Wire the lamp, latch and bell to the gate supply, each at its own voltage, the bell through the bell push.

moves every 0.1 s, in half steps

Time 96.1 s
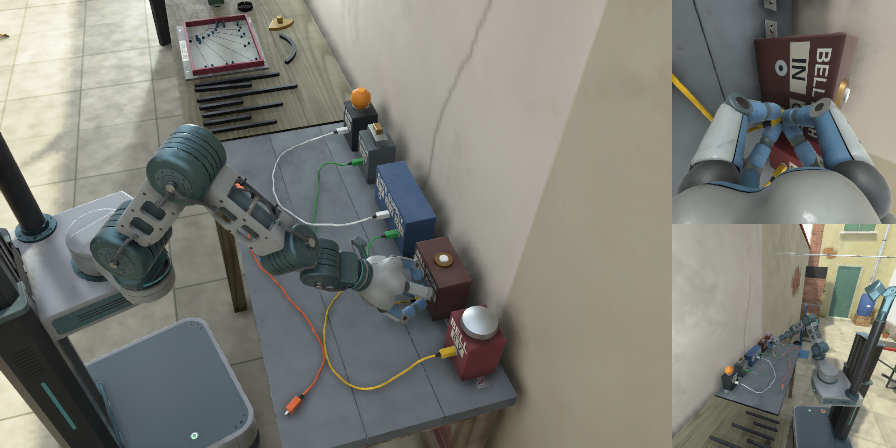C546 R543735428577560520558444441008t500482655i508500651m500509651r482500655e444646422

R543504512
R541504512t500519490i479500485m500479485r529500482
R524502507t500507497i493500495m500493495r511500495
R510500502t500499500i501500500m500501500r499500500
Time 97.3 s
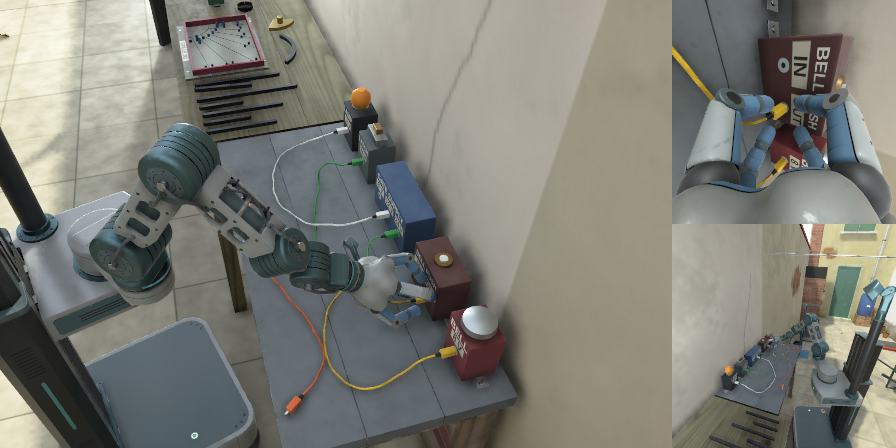C546 R539734427579558520557443441048t500469657i535500658m500535658r469500657e440644421

R482498499i506500501m500503501
Ri496500499m500495499
Ri493500499m500493499
hold
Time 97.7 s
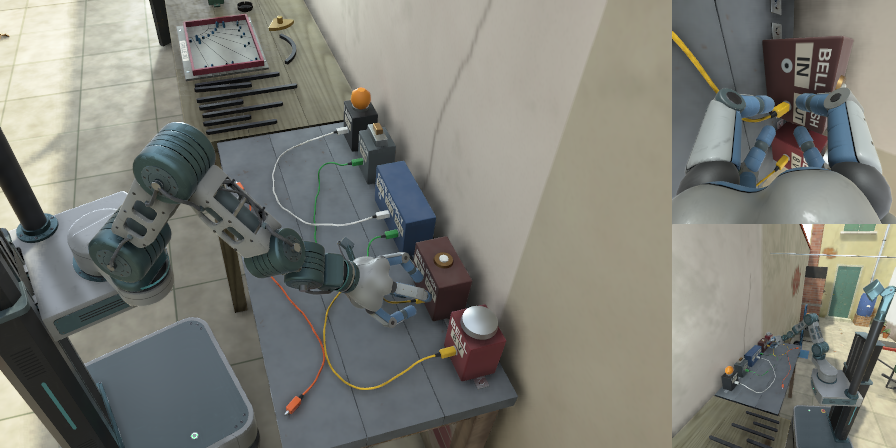C546 R537734427579558520557443441046t500469657i535500658m500534658r469500657e439644421

hold
R484486497500502500500t500502499i495500498m500495498r503500499
R468474493500506500500t500511496i482500493m500481492r517500493
R458468490500518500500t500503499i493500498m500493498r506500498
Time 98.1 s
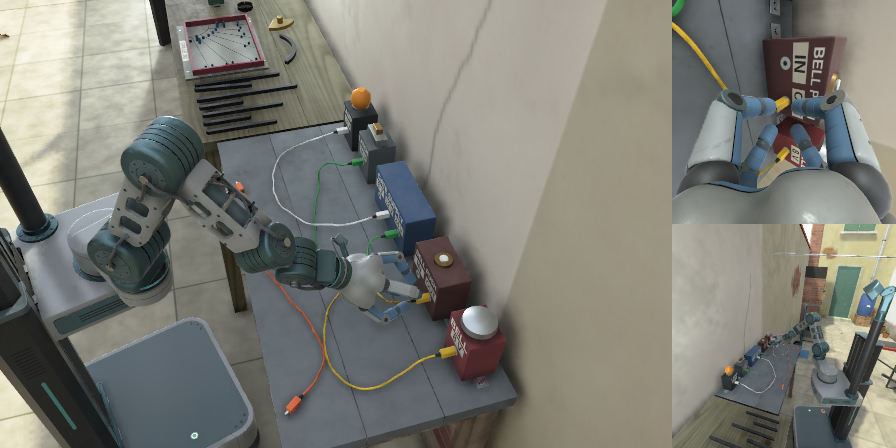C546 R533730426580558517555443439028t500475655i523500654m500522654r478500654e435641422

R460472490498530502500t500511496i481500492m500481492r518500492
R464476491498536502500t500499501i500500501m500501501r500500501
R468482491500538500500t500508497i488500495m500488495r512500495
R474486489500540500500t500493504i512500506m500513506r488500506
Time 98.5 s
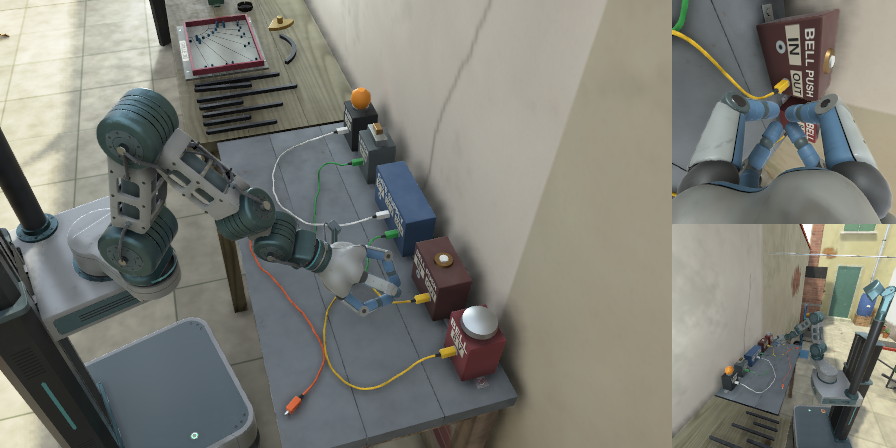C546 R526726423581558499541443429018t500479654i515500652m500516652r484500652e425635432

R478488489500540502500i512500505m500512505
R478488491500540502500e484492551
R476490489500540502500
R475492487498540502500m500502501
